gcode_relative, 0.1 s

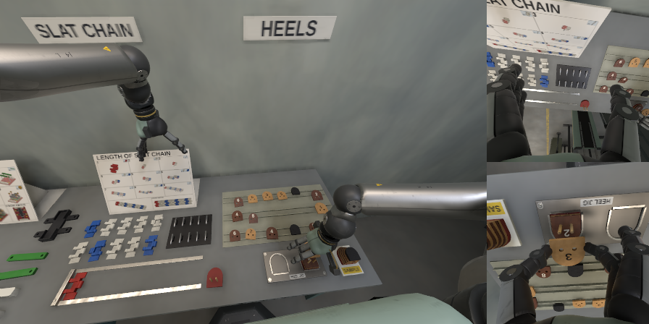R 302 -295 883, 1 1 -100, 3 100 1, 46, tips 0 -33 145, 23 79 145, 0 31 146, -23 79 145. L 641 221 1146, 0 0 -100, 0 -100 0, 126, tips 0 76 145, 23 -74 147, 0 -74 147, -23 -74 147. Base. Camera 137 -13 1543, 71 -10 -69, -14 -99 0

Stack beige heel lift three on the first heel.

T1 G91 G1 X-1.4 Y-0.6 Z-0.4 A0.0 B-0.2 C0.0 S31.8
